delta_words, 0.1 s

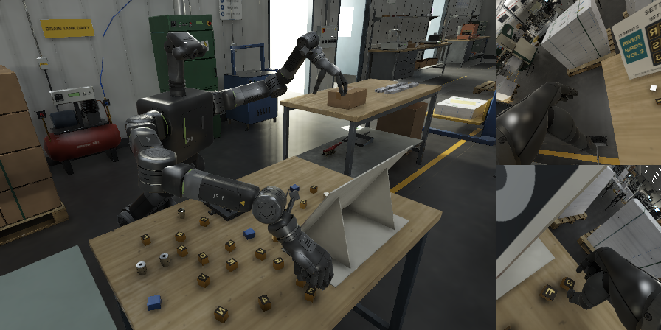R 134 557 521, 0 100 1, 86 0 -51, 24, tips 15 20 124, 15 73 125, 6 44 74, -10 40 66, -21 39 60. L 328 256 1233, 0 100 0, -88 0 47, 96, tips 15 12 123, 21 -106 124, 4 -106 125, -13 -107 122, -28 -104 102. Base. Camera 612, -2 42 91, 100 4 0

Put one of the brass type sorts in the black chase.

R down 5 away 1 ccw 1 open 1t500500500i500501500m500500500r500500499l500500500 L right 0 B500500500
